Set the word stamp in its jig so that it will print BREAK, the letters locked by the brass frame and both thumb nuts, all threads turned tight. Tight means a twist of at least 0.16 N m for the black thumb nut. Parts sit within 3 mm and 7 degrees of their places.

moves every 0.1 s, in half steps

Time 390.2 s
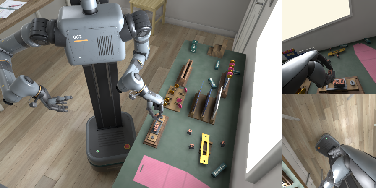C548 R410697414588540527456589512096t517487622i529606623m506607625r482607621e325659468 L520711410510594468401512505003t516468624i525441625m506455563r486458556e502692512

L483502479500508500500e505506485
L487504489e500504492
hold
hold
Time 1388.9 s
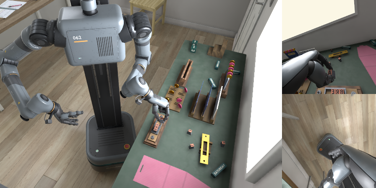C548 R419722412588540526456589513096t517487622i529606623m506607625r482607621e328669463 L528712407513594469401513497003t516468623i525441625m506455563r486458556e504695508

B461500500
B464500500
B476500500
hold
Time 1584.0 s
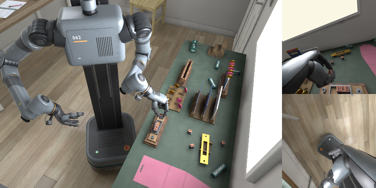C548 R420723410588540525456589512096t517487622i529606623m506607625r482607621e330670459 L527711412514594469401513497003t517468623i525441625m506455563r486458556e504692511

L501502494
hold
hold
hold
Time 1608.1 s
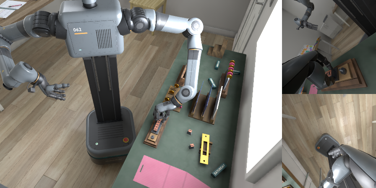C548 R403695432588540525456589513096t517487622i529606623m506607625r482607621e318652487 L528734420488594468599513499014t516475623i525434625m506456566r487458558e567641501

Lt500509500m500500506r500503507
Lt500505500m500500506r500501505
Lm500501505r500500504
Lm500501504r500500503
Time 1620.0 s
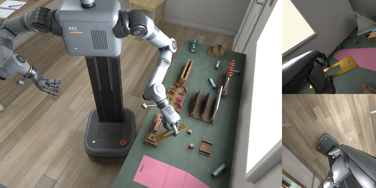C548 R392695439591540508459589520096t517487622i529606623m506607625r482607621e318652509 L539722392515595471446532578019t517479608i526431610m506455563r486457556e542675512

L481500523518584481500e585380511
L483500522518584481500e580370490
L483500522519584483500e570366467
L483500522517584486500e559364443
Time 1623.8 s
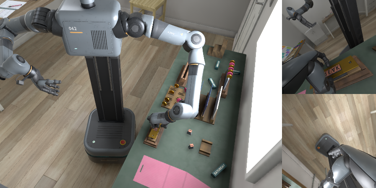C548 R392695438591540508459589521096t517487622i529606623m506607625r482607621e318652509 L525736411502600504597499477019t518479609i526431610m506455563r486457556e564642470

hold
L500500500
hold
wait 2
L500502500
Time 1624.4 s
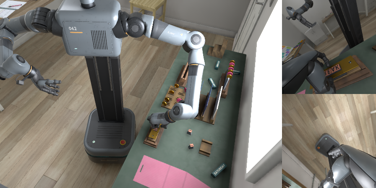C548 R392695438591540508459589521096t517487622i529606623m506607625r482607621e318652509 L525736411502600504597499477019t518479609i526431610m506455563r486457556e564643470

L500506500
L500508500
L498508500
L498506500
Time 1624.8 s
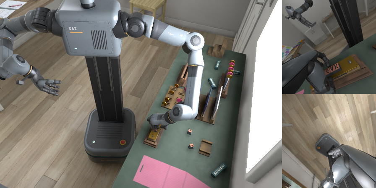C548 R392695438591540508459589521096t517487622i529606623m506607625r482607621e318652509 L525739411502600504597499477019t518479609i526431610m506455563r486457556e563644469

L500504500
hold
hold
L500500500t501494498i500507497
Lt500498499i500502499
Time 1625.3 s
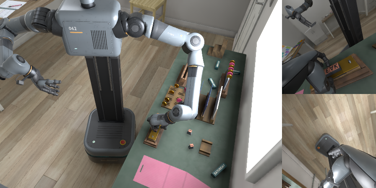C548 R392695438591540508459589521096t517487622i529606623m506607625r482607621e318652509 L525739411502600504597499477019t518479608i526431610m506455563r486457556e563644469

Lt500501500i500499500
Lt500502500
Lt500503500i500498500
Lt500505500i501493500m500501504r500501503
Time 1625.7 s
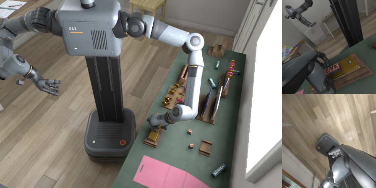C548 R392695438591540508459589521096t517487622i529606623m506607625r482607621e318652509 L525739411502600504597499477023t517481608i526429610m506455563r486457556e563644469

Lt500505500i501492500m500501507r500501505
Lm500502507r500501505
Lm500500506r500501505
Lm500500505r500501505
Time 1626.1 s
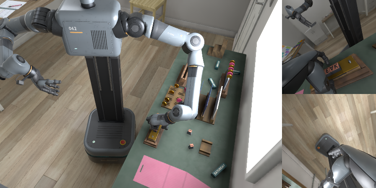C548 R392695438591540508459589521096t517487622i529606623m506607625r482607621e318652509 L525739411502600504597499477030t517486608i527422610m506457572r487459563e563644469

Li500500499r500501504
Lr500501503
hold
L500492500
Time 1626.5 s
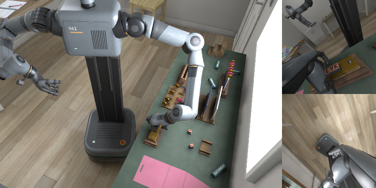C548 R392695438591540508459589521096t517487622i529606623m506607625r482607621e318652509 L525739411502600504597499477030t517486608i527422609m506457574r487460566e563644469

L500482500
L500470500
L500464500
L500464500
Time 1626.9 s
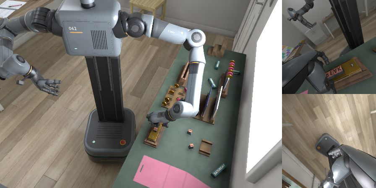C548 R392695438591540508459589521096t517487622i529606623m506607625r482607621e318652509 L525732411502600504597499477030t517486608i527422609m506457574r487460566e564640470

L500470502
L500482502
hold
hold
hold
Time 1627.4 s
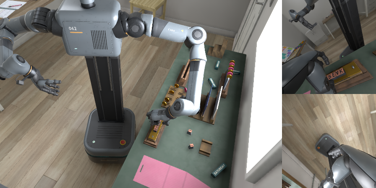C548 R392695438591540508459589521096t517487622i529606623m506607625r482607621e318652509 L525729411502600504597499477030t517486608i527422609m506457574r487460566e565637471

Li500499502m500499501
Lt500503507i500493510m500498512
Lt499513513i501483515m500486533
Lt499523513i502478512m500456546
Lt500523506m500443536
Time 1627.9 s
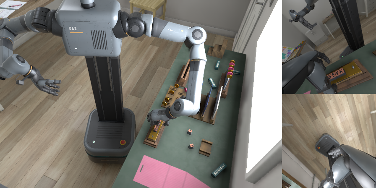C548 R392695438591540508459589520096t517487622i529606623m506607625r482607621e318652509 L525729411502600504597499477059t516498622i528404624m506443609r487460566e565637471

Lm500458517
Li500496499m500476502
Lm500489499
hold
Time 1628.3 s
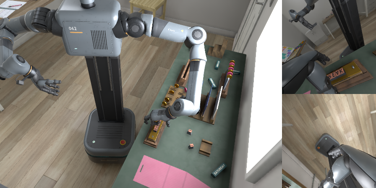C548 R392695438591540508459589521096t517487622i529606623m506607625r482607621e318652509 L525729411502600504597499477096t517513622i529395624m506396625r487460566e565637471

hold
hold
L501488496500498500500t500489502i500503501m500504500
L505474487500492498500t500484502i499509501m500510500
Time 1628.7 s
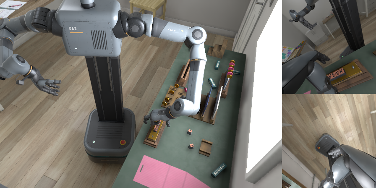C548 R392695438591540508459589521096t517487622i529606623m506607625r482607621e318652509 L525728411502600504597499477096t517511622i529395624m506394625r487460566e565637471

L513464466491474496500t500483501i499511501m500512500
L518464446478460495500t500488500i499512500m500512500
L519472440464454494500t500488500i499511500m500512500
L519482440451452493500i499511500m500512500
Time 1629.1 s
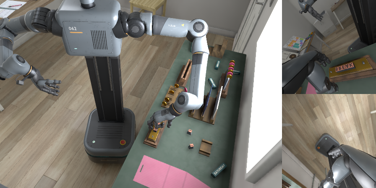C548 R392695438591540508459589521096t517487622i529606623m506607625r482607621e318652509 L529721400506599489600494504066t517492624i528410625m506409625r487460566e566628475

L525490429452444497500t500493500i500499500m500501500
L532496415460438505500t500493500i500499500m500499500r500500499
L533500412470440513500t499500500i500502500m500503500r500500501
L531504419481446517500t500501500i500504500m500505500
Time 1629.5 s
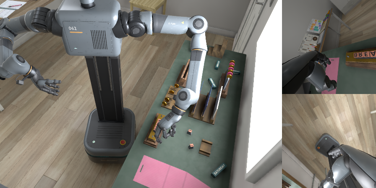C548 R392695439591540508459589520096t517487622i529606623m506607625r482607621e318652509 L534719382515593465588503547054t517484624i527413625m506413625r487460566e566630480

L521506442489460513500i500504500m500505500r500500501
L512504464492476508500i500504500m500504500
L505502485t500501500i500504500
L501500496498496500500t500497500i500501500r500500499
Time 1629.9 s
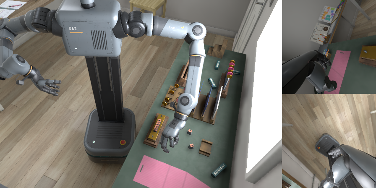C548 R392695438591540508459589521096t517487622i529606623m506607625r482607621e318652509 L538720373516592463577512563050t517486624i527418625m506419625r487460567e566637479

L498500498t500491499i500503499m500504499r500500497
Lt500501500i500501500m500501500r500500499
Lm500499500r500500501
B506500500
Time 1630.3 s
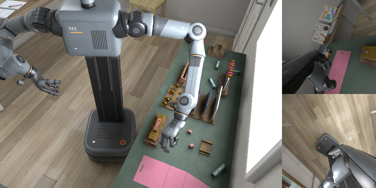C548 R392695438591540508459589521096t517487622i529606623m506607625r482607621e318652509 L538720373516591463576512564047t517484624i527420625m506421624r487460566e566637479

Lm500499500 B518500500
B530500500
B541500500
B549500500
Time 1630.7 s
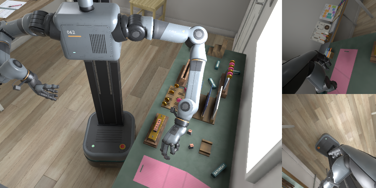C548 R392695427591540508459589520096t517487622i529606623m506607625r482607621e318652497 L538720362516591463576513564050t517486624i527420625m506420624r487460567e566637467

L501502496 B556500500
B561500499
B563500499
B562500499
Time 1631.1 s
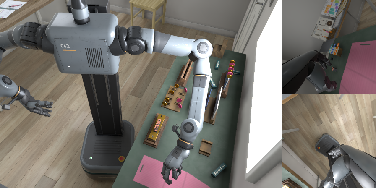C548 R392695400591540508459589520096t517487622i529606623m506607625r482607621e318652470 L537720335516591463576513564050t517486624i527420625m506420624r487460567e566637440

B560500499
B555500500
B546500500
B536500500
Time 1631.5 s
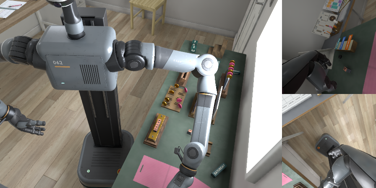C548 R391695375591540508459589521096t517487622i529606623m506607625r482607621e318652446 L537721309516592463576512564050t517486624i527420625m506420624r487460567e565637416

B525500500
B514500500
hold
hold
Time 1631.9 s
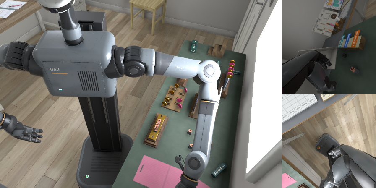C548 R391695368591540508459589521096t517487622i529606623m506607625r482607621e318652439 L537720302516592463576512564050t517486624i527420625m506420624r487460567e565637408

hold
hold
hold
L505504485503492503500
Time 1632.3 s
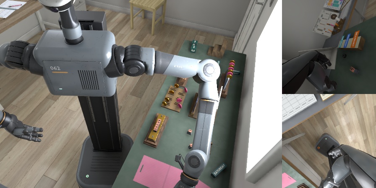C548 R391695369591540508459589521096t517487622i529606623m506607625r482607621e318652439 L537720303516591463576512563050t517486624i527420625m506420624r487460567e565637409

L510506471504482509500
L517512449500466516500
L526522426497450523500
L531530405498438527500
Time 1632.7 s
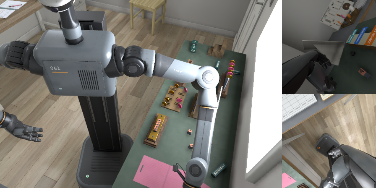C548 R391695369591540508459589521096t517487622i529606623m506607625r482607621e318652439 L541723292514593467556520580050t517486624i527420625m506420624r487460567e564642402

L534534396502434526500
L526530410507444523500
L519522432512456518500
L514516454517468512500
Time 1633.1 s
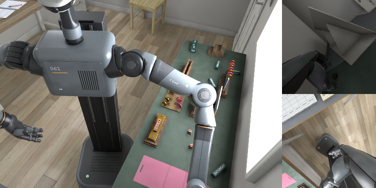C548 R391695369591540508459589521096t517487622i529606623m506607625r482607621e318652439 L548730273509597477514522597050t517486624i527420625m506420624r487460567e558644383

L513512468521478512500
L511512475523482511500
L511512475523484509500
L515520474520482506500
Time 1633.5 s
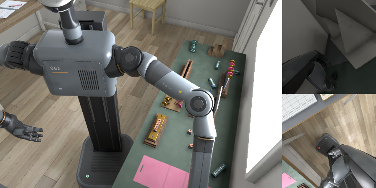C548 R391695369591540508459589521096t517487622i529606623m506607625r482607621e318652439 L550733268502600494497506600050t517487624i527420625m506420624r487460567e550634365

L513526475515482503500
L506528482
L503524495502496500500
L503518503
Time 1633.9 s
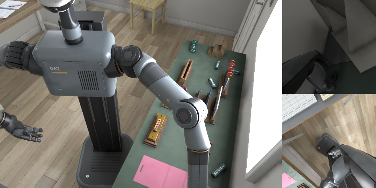C548 R391695369591540508459589521096t517487622i529606623m506607625r482607621e318652439 L552739264500600501488499599050t517486624i527420625m506420624r487460567e541634356

hold
hold
hold
hold
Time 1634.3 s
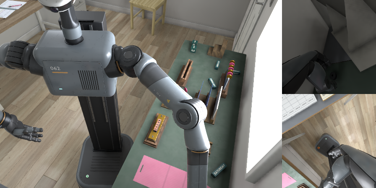C548 R391695369591540508459589521096t517487622i529606623m506607625r482607621e318652439 L553740264500600501488499599050t517487624i527420625m506420624r487460567e541635356

hold
L501510504t500495500i500505500m500505500
L503520503
L503522503t500495500i499505500m500505500
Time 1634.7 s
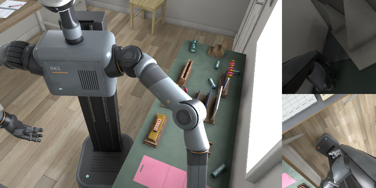C548 R391695369591540508459589521096t517487622i529606623m506607625r482607621e318652439 L553742265500600501488499599043t517483624i526423625m506424624r487460567e541637356

L500518502t500496500i499506500m500505500
L498512502t500496500i499506500m500505500
L500506500t500496500i499506500m500505500
Lt500496500i499506500m500505500
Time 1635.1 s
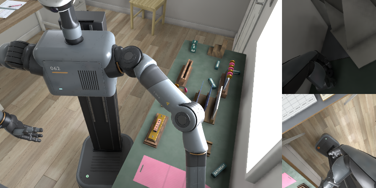C548 R391695369591540508459589521096t517487622i529606623m506607625r482607621e318652439 L553744265501600501488499599033t517479624i526430625m506429624r487460567e541640356

Lt500496500i499506500m500505500
Lt500495500i499507500m500505500
Lt500495500i499507499m500505500
Lt500495500i499508499m500505500
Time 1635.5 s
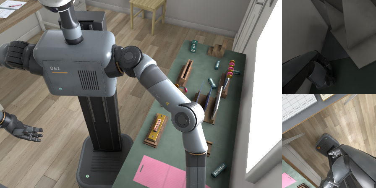C548 R391695369591540508459589521096t517487622i529606623m506607625r482607621e318652439 L553744265501600501488499599022t517474624i525436625m506436625r487460567e541640356

Lt500500499i500503500m500505500
Lt500497499i500502499m500501499
Lt501490497i500505498m500502498r500500498
L500500500t501483496i499507497m500504497r500500497
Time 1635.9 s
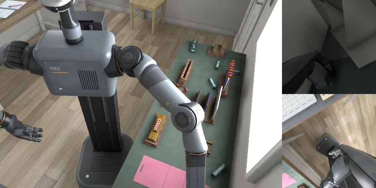C548 R391695369591540508459589521096t517487622i529606623m506607625r482607621e318652439 L553744265501600501488499599019t517474623i525438625m506437624r487460567e541640356

L500488500t502483496i499508498m500506498
L500470500r500500497
L498444502500498500500i499509497m500507497r500500497
L500424510500492500500t502486496r500500497
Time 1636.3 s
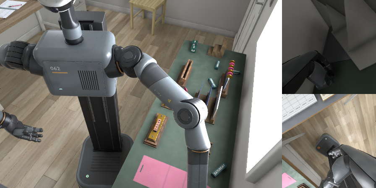C548 R392695369591540508459589521096t517487622i529606623m506607625r482607621e318652439 L553738265500600501487499599017t517471623i525438625m506437624r487460563e543633357

L498418519493482497500r500500497
L494426528485476495500e556462563
Re500498498 L493444530476476493500m500506498r500499497e553494570
Re500500500 L494462526465476492500e544518566
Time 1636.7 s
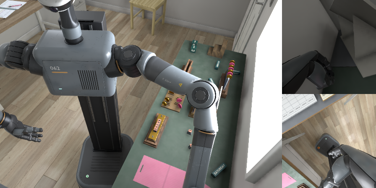C548 R391695369591540508459589521096t517487622i529606623m506607625r482607621e317652439 L551722270505599490472511595017t517472623i525439625m506438624r487459559e553624369

L493474532455472490500e534530558
L491476539447464492500r500499498e523528548
L485476551458452504500
L485482559473444518500
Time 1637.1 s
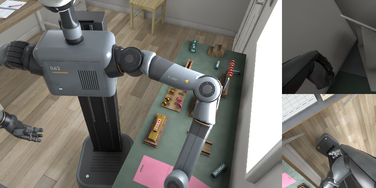C548 R392695369591540508459589521096t517487622i529606623m506607625r482607621e318652439 L549715277517590460449542575017t517472623i525439625m506438624r487458557e559629379

L489494550488452519500
L494502534497468513500
L498506517499484506500
hold
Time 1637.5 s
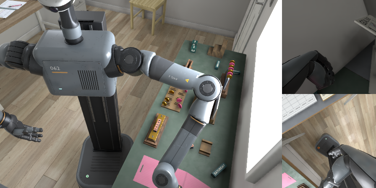C548 R391695369591540508459589521096t517487622i529606623m506607625r482607621e318652439 L547714285518589459428541556017t517472623i525439625m506438624r487458556e559630380

hold
hold
hold
B496500499
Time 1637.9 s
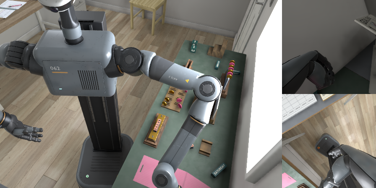C548 R391695369591540508459589521096t517487622i529606623m506607625r482607621e318652439 L547715285518589459428541556017t517472623i525439625m506438624r487458556e559630380

B489500498
B481500496
B474500495
B466500493
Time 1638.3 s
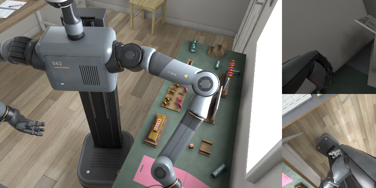C548 R391695378591540507460589521096t517487622i529606623m506607625r482607621e318652448 L546715293518589459428540557017t517472623i525439625m506438624r487458556e559630387

B459500492
B454500491
B449501490
B443501489
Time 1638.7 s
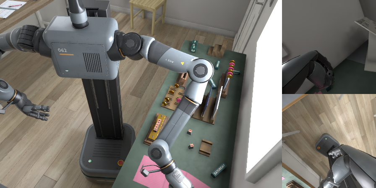C548 R390695401592540504460589522096t517487622i529606623m506607625r482607621e319652471 L542715311516589458430540559017t517472623i525439625m506438624r487458556e558630403

B439501489
B436501490
B433501489
B431501489
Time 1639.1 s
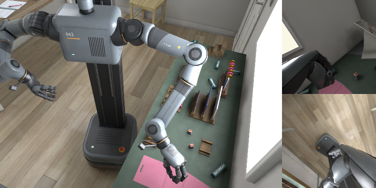C548 R389695432592540501461589524096t517487622i529606623m506607625r482607621e321652504 L539715337515589458432541561017t517472623i525439625m506438624r487458556e558630427

B430501489
B430501488
B431501488
B433501488
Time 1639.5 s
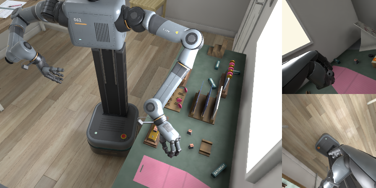C548 R390695465592540498462589525096t517487622i529606623m506607625r482607621e325652539 L536714364513589457435541564017t517472623i525439625m506438624r487458556e558630454

B435501489
B438501489
Lt503485496r500499500 B443500490
B448500491
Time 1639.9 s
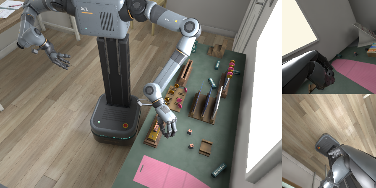C548 R392695494592540495463589526096t517487622i529606623m506607625r482607621e329652571 L535714388512589456437541566017t517472623i525439625m506438624r486457556e560630478

B453500492
B459500491
B466500493
B473500495
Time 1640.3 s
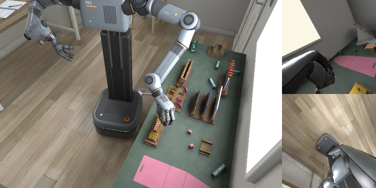C548 R394695512591540492463589527096t517487622i529606623m506607625r482607621e333652592 L534714403511589456438541567017t517472623i525439625m506438624r486457556e561630493

B480500496
B488500498
hold
hold
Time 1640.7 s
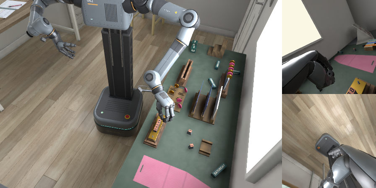C548 R395695517591540492464589527096t517487622i529606623m506607625r482607621e334652599 L534714407511589456439541568017t517472623i525439625m506438624r486457556e562630498

hold
hold
hold
hold
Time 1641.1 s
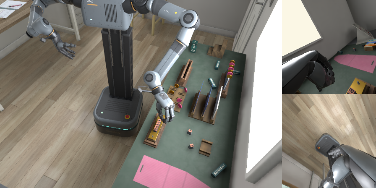C548 R395695516591540492464589527096t517487622i529606623m506607625r482607621e334652598 L534714407511589456439541568017t517472623i525439625m506438624r486457556e562630498

hold
hold
L500502508505492505500
L501504522511480512500
